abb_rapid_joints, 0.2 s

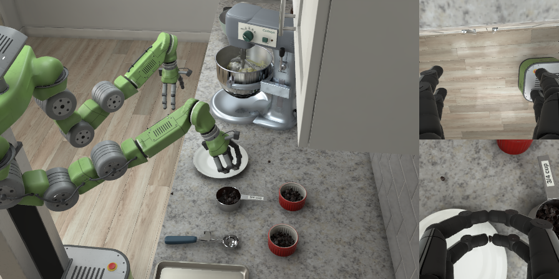R joints -33 55 39 17 14 -105 160, 713 120 61, 51 -5 -86, -12 -99 -1, 0, tips 19 -6 132, 18 6 133, -18 11 131, -18 -9 132. L joints 47 14 93 12 110 160 148, 416 551 31, 3 1 -100, -9 -100 -2, 126, tips 18 74 147, 18 -74 147, -18 -74 147, -18 74 147. Torso joints 573. Camera 793 -962 1136, -11 74 -66, 99 12 -3
T_ROB_R: MoveAbsJ [-33.1,54.9,39.2,17.4,14.3,-104.9,160.0], vmax, fine, tool0;
T_ROB_R: g_MoveTo 0.0;
T_ROB_R: Set_thumb [18.6,-6.2,132.3];
T_ROB_R: Set_index [18.4,5.6,132.7];
T_ROB_R: Set_middle [-18.4,11.0,131.4];
T_ROB_R: Set_ring [-18.4,-9.2,132.0];
T_ROB_L: MoveAbsJ [46.8,14.2,92.7,11.9,110.3,159.8,148.0], vmax, fine, tool0;
T_ROB_L: g_MoveTo 126.1;
T_ROB_L: Set_thumb [18.4,74.0,146.6];
T_ROB_L: Set_index [18.4,-74.1,146.5];
T_ROB_L: Set_middle [-18.4,-74.1,146.5];
T_ROB_L: Set_ring [-18.4,74.1,146.5];
Set_torso [573.5];

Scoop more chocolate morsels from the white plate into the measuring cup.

T_ROB_R: MoveAbsJ [-28.7,38.6,54.4,26.6,17.3,-106.2,149.3], vmax, fine, tool0;
T_ROB_R: Set_thumb [18.6,-2.7,130.0];
T_ROB_R: Set_index [18.4,0.0,130.3];
T_ROB_R: Set_middle [-18.4,6.9,129.6];
T_ROB_R: Set_ring [-18.4,-4.8,130.0];
T_ROB_L: MoveAbsJ [46.7,14.2,92.6,12.0,110.3,159.8,148.1], vmax, fine, tool0;
